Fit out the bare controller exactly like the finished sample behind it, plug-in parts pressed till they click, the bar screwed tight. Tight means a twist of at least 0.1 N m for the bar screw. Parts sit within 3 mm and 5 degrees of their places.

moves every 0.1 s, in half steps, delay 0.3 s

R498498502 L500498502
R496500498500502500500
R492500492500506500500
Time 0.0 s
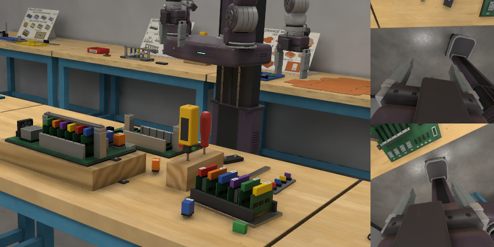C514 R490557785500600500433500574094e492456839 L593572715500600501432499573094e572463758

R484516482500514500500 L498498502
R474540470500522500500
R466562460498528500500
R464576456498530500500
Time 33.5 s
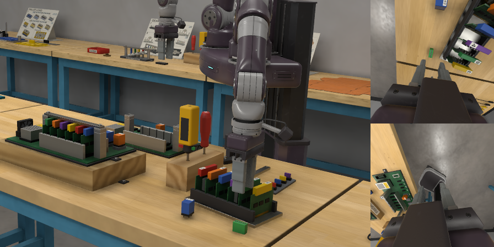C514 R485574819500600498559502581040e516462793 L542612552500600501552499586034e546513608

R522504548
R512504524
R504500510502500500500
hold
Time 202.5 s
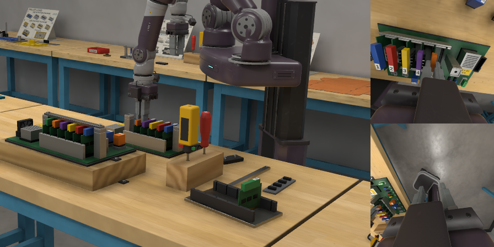C514 R495573843500600499559500581040e519467801 L469618722500600499419501558011e494496712

hold
hold
L502496498500500500510
L502496498500500500505
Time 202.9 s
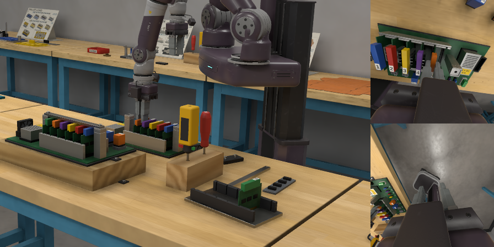C514 R494573843500600499559500581040e519467801 L469618722500600499419501558011e494496712

hold
hold
hold
hold
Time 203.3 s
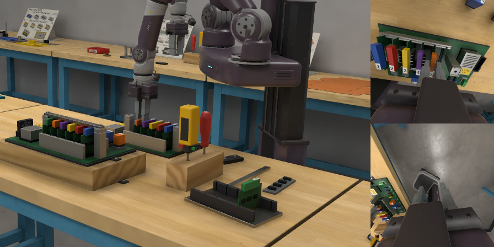C514 R495573843500600499559500581040e519467801 L469617722500600499419501558016e494496712

L502484500
L504464496
L510440484
L520424468
L532420446
L542422426500502500500
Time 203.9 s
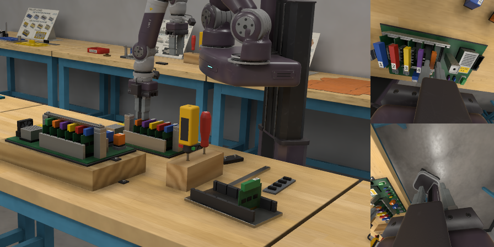C514 R494573843500600499559500581040e519467801 L469615722500600499419501558016e495493711

L548430410
L552440404498502498500
L554448402498502498500
L556452402498504498500
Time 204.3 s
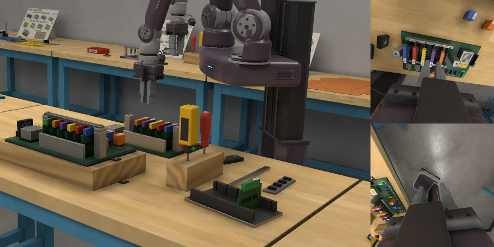C514 R495573843500600499559500581040e519467801 L475597711499600500419499559016e505477702

L558458398
L558462396498502498500
L558466396498502498500
L558468394496502498500
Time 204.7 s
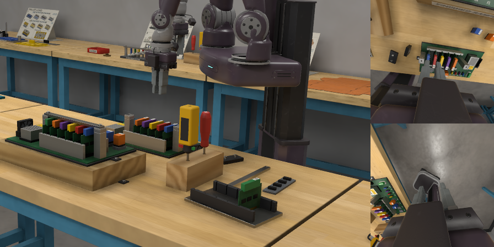C514 R495573843500600499559500581040e519467801 L486585691499600501420499560016e517465689

L558472392496502498500
L558476392496504498500
L560480392
L560482392496502496500
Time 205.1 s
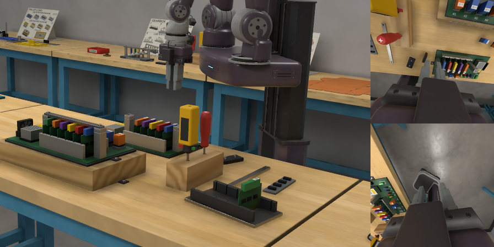C514 R495573843500600499559501581040e519467801 L498578669499600501421499562016e531459679

L558486390496502496500
L560490390
L560494390498502498500
L560498390498504498500
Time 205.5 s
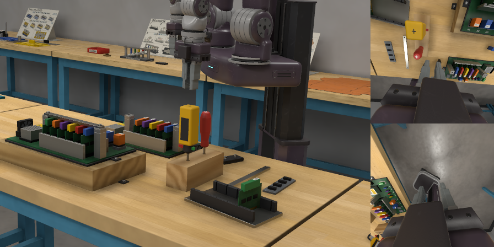C514 R495573843500600499559501581040e519467801 L511573647499600501423498563016e539457672

L560506390496504496500
L560512392
L560518392496502498500
L558526394498504498500
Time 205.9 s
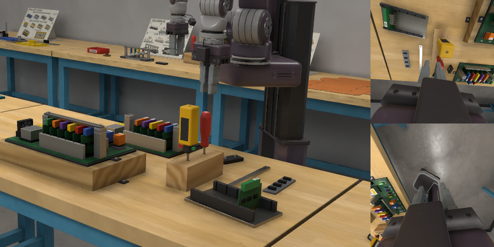C514 R495573843500600499559501581040e519467801 L524572624498600502424498565016e542459661

L556538398
L554550402
L550566412496502498500
L542580424
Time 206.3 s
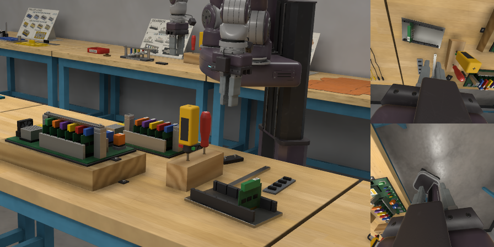C514 R495573842500600499559501581040e519467801 L535575604499600501425499566016e545465645

L530588446498502498500
L520588466
L510568484
L504544494
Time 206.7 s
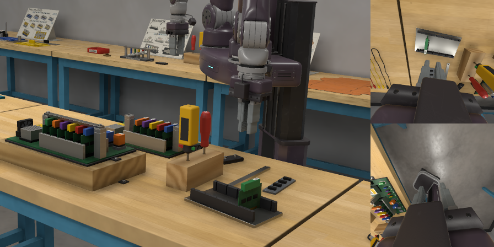C514 R495573842500600499559500581040e519467801 L547589582499600501426499567016e549479628

L500522500
hold
hold
hold
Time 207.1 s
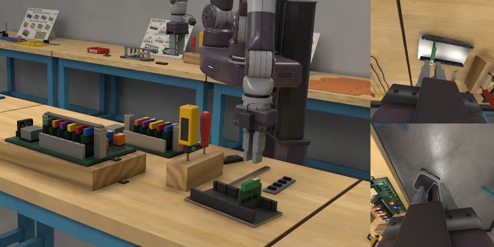C514 R495573842500600500559500581040e519467801 L550604577500600501427499568016e550491619

hold
hold
L498498504
hold
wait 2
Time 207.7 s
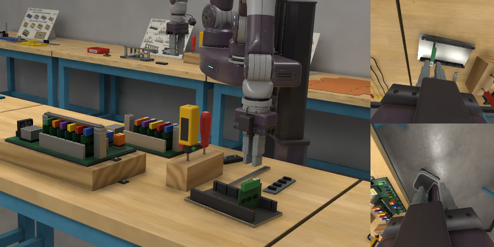C514 R495573842500600500559500581040e519467801 L549605578500600500427500568016e550492619

L500506500500500500510
L500516502
L500528502
L500540502498500500500
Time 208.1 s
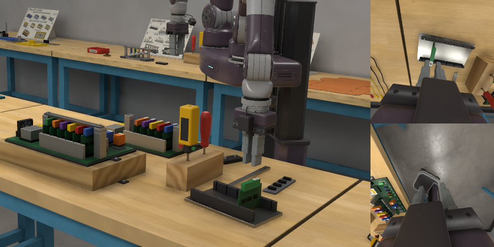C514 R495573842500600500559500581040e519467801 L549605578500600500427500568016e550492619

L500546502
L500544502
L500532502
L500520500
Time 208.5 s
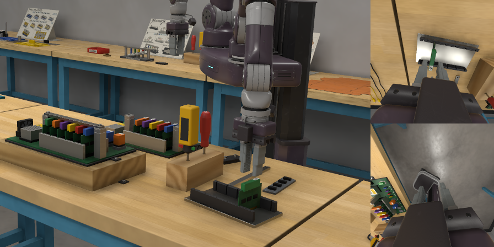C514 R495573842500600500559500581040e519467801 L549613578500600500427500568026e550496617

hold
hold
L500498502
hold
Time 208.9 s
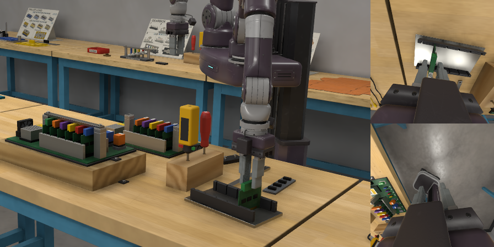C514 R495573842500600500559500581040e519467801 L549619578500600500427500568026e550502615

L500498502500500500474
hold
hold
hold
L500498500
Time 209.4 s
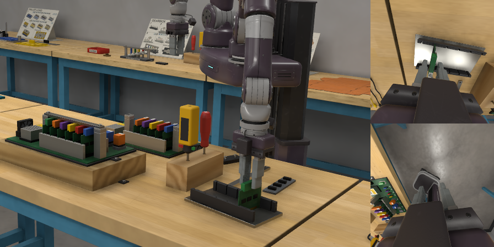C514 R495573842500600500559500581040e519467801 L549619578500600500427500568024e550502615

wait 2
L500482502
L500462502
L500432502
L500408502
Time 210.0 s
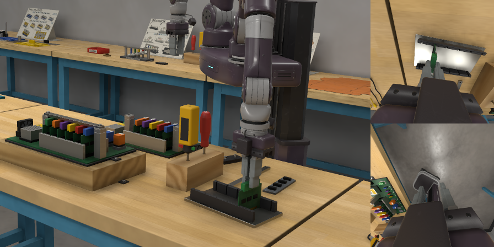C514 R495573842500600500559500581040e519467801 L549619578500600500427500568011e550502615

L498388506
L496378512
L488376526
L478382540
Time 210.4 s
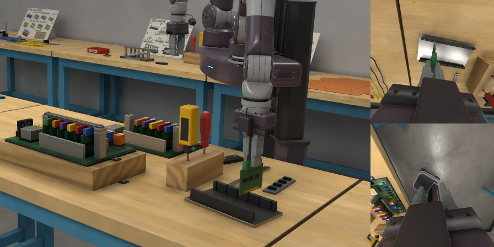C514 R495573842500600500559500581040e519467801 L549603578500600499427501568011e550492619

L468392558
L460404574502498500500
L452420588
L446434596504498502500
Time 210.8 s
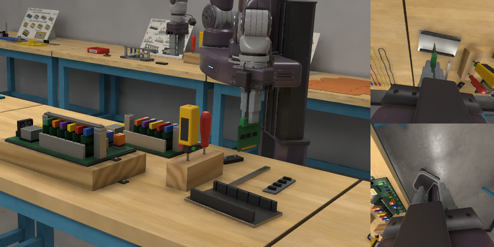C514 R495573842500600500559500581040e519467801 L546577584500600499426501568011e549474633

L442450602504496502500
L440464606
L440474610
L438482610504498502500
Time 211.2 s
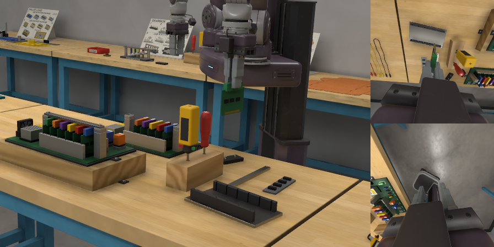C514 R495573842500600500559500581040e519467801 L535561603500600498425501566011e547460653

L439492612504496502500
L439500612
L439506612502498502500
L436510610
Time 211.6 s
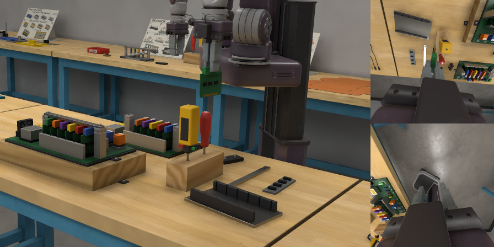C514 R495573843500600500559500581040e519467801 L523556623501600498424502565011e547454672

L438514610504498502500
L438520610506496502500
L438526608
L438530608504498504500
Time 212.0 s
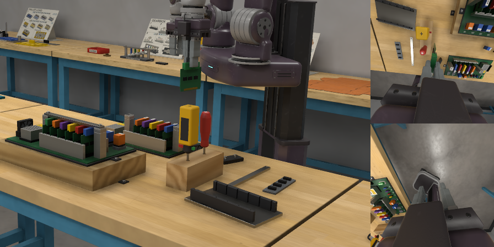C514 R495573843500600500559500581040e519467801 L507557650501600497423502564011e549453681

L440532608504498504500
L440536608504498502500
L440542606504498502500
L442546604504498502500
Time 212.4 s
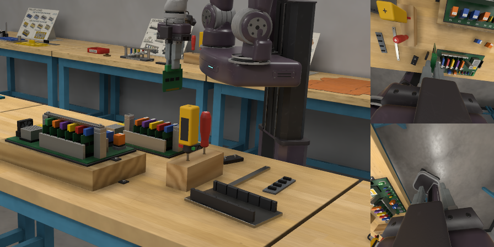C514 R495573843500600500559500581040e519467801 L494563673500600497421502562011e542455683

L442550602504498502500
L444552600504496502500
L446556598
L448560596
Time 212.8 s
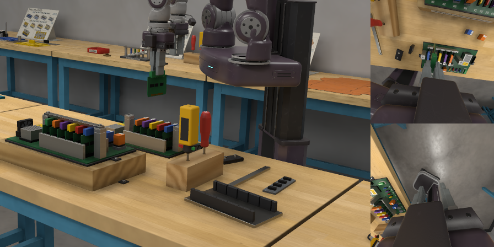C514 R495573843500600500559500581040e519467801 L481573696500600498420502560011e526460689

L452562588502498502500
L460558574
L472544552
L482528532
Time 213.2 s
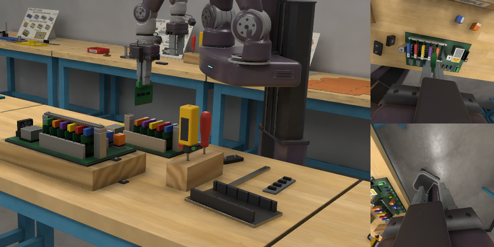C514 R495573843500600500559500581040e519467801 L469585716500600498419501559011e510471701

L492514514
hold
hold
L502498500
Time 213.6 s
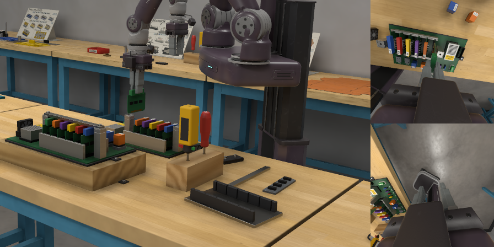C514 R494573843500600500559500581040e519467801 L463594727500600498419501558011e502481710

hold
hold
L502498496
hold
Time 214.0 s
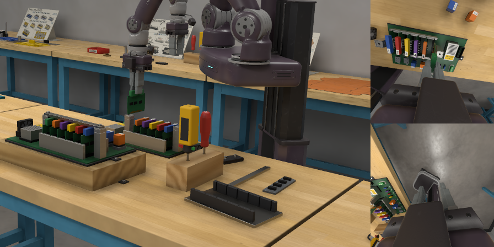C514 R495573843500600499559500581040e519467801 L463594727499600499419500558011e502481710

L504498496
hold
hold
hold
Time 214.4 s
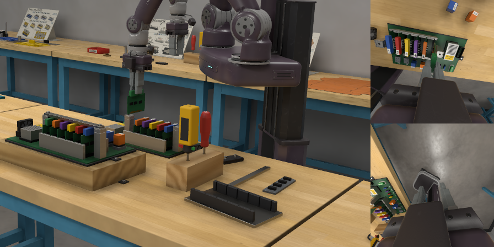C514 R495573843500600499559500581040e519467801 L463594727499600499419500558011e502481710

L500506498502498500500
L498516498502498498500
L498528498
L500538498
L502542498
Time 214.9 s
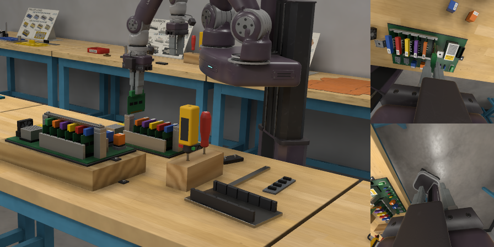C514 R495573843500600499559500581040e519467801 L463595727500600499418500558011e501481710

L502540498
L504532498
L504522498
L502522500
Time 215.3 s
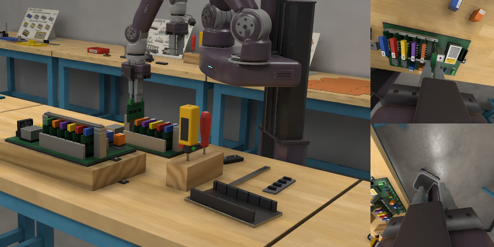C514 R494573843500600499559500581040e519467801 L462603726501600499418501558011e498487711

L502528500
L502532498
L504530498
L502522498
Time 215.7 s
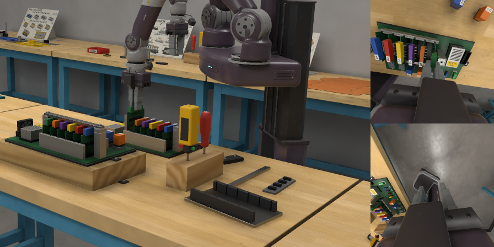C514 R495573843500600499559500581040e519467801 L462609726500600499418501558011e495492712

L502514498
L502520498
L502524498
L502530498
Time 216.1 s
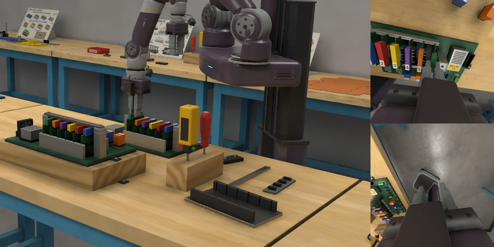C514 R495573843500600500559500581040e519467801 L462614726500600500418500558011e493496713

L502534498
L496500500500500500500
L494502500
L494500500
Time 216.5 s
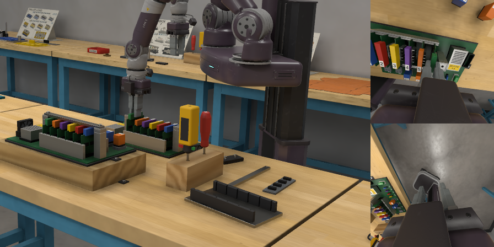C514 R495573843500600500559501581040e519467801 L462614726499600500419499558011e493496713

hold
hold
L496500500
hold
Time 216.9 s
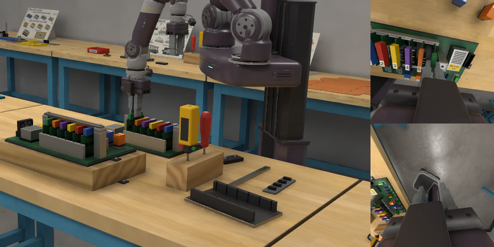C514 R495573843500600499559500581040e519467801 L462614726500600500419500558011e494496713

L498498498
L500496498
L500494498
L500486498
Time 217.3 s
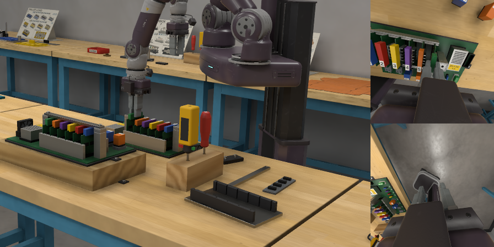C514 R495573843500600499559500581040e519467801 L462614726500600500419500558011e494496713

L502478498
L502474498
L502474500
L502474500
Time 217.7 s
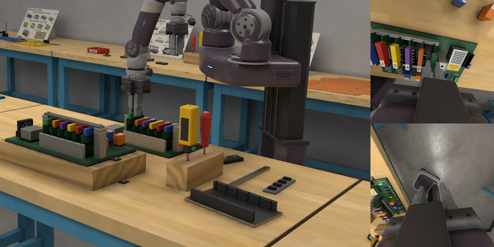C514 R494573843500600499559500581040e519467801 L462613726500600500419500558011e494495713

L502476498
L502486498
L502494498
hold
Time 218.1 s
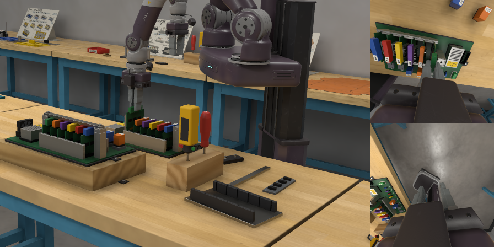C514 R495573843500600499559500581040e519467801 L462608726499600500419499558011e496491712

hold
L502506500498498498500
L502514500
L502522500
L504530498
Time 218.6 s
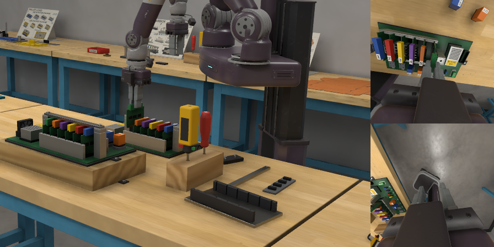C514 R494573843500600499559500581040e519467801 L462606726499600500419499558011e497489712

L502534498
L502532498
L502524498
L502520498
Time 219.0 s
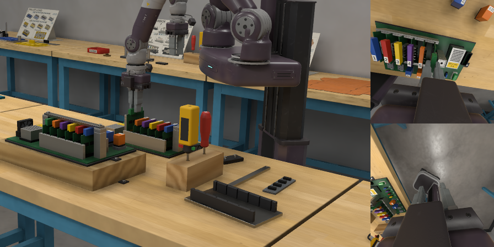C514 R494573843500600499559500581040e519467801 L462611727501600499418501557011e495493713

L502526498
L502530498
L502534498
L502538498
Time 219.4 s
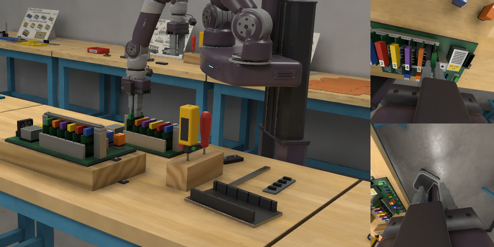C514 R495573843500600500559500581040e519467801 L462614726500600500418500558011e493496713

L496502500500500500500
hold
L494500500
hold
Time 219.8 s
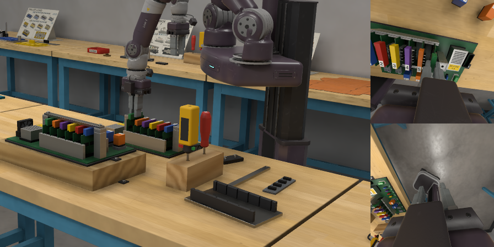C514 R496573842500600500559501581040e519467801 L462614726499600500418499558011e493496713

hold
L496498500
L498498500
L498494500
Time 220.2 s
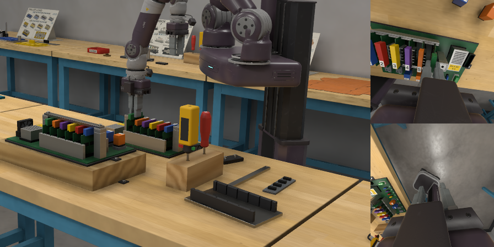C514 R495573843500600499559500581040e519467801 L462614726500600500419500558011e493496713

L498486500
L498476500
L500470500
L500470500500498500500
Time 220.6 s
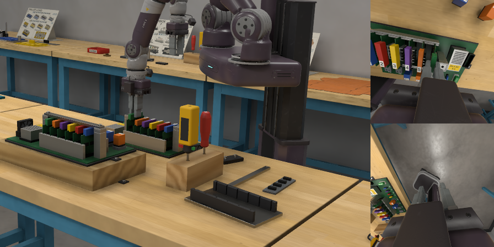C514 R495573843500600499559500581040e519467801 L462614726500600500418500558011e494496713

L500472500
L500474500
hold
L502494498
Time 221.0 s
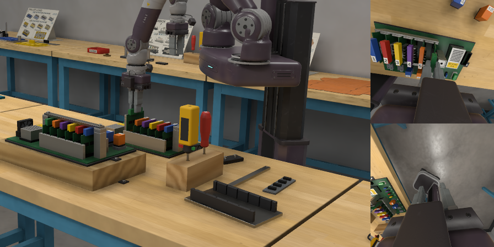C514 R495573843500600499559500581040e519467801 L462609726500600500418500557011e495492712

hold
hold
L502504498
L504510496
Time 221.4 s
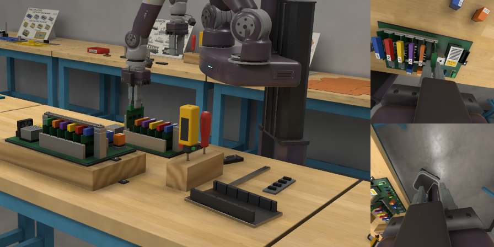C514 R495573843500600499559500581040e519467801 L462606727500600500418500557011e496490712

L504520496
L502530498
L502536500
L502534500
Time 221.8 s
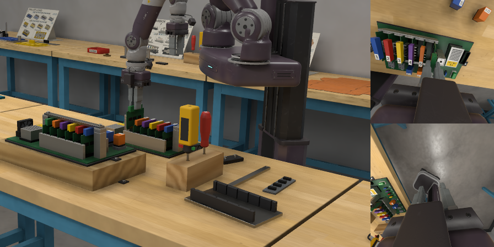C514 R495573843500600499559500581040e519467801 L462608726500600500418500557011e496491712

L502522498500500502500
L502518498
L502524498
L500528498
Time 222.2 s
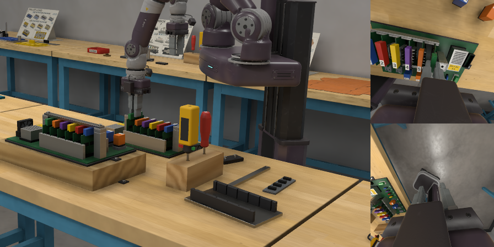C514 R495573843500600500559500581040e519467801 L462614726500600500418500558011e494496713

L500514498
L500514498
L500514498
L500512498
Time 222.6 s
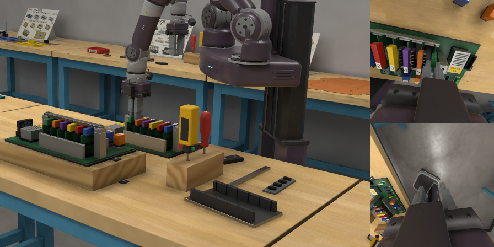C514 R495573843500600499559500581040e519467801 L462617726500600499418500558011e493498714

hold
hold
L500512498
L500514498
hold
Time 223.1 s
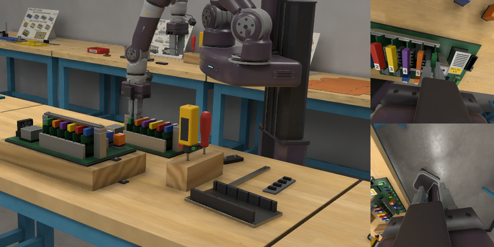C514 R495573843500600499559500581040e519467801 L462618726500600499418500557011e492499714

hold
L502504498
L502496498
L502494498
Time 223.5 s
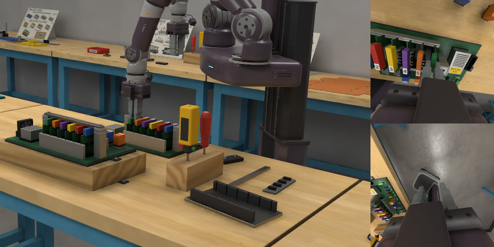C514 R495573843500600499559500581040e519467801 L462618726500600500418500557011e492499714

hold
hold
hold
L502494498500500500510
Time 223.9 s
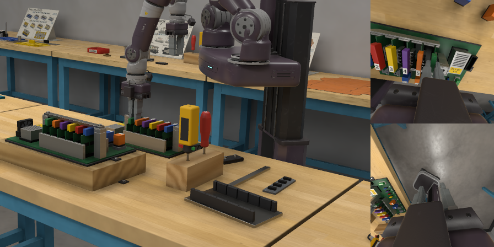C514 R494573843500600499559500581040e519467801 L462618726500600500418500557011e493499714

L502494498498500500505
L496496502500500502500
hold
hold
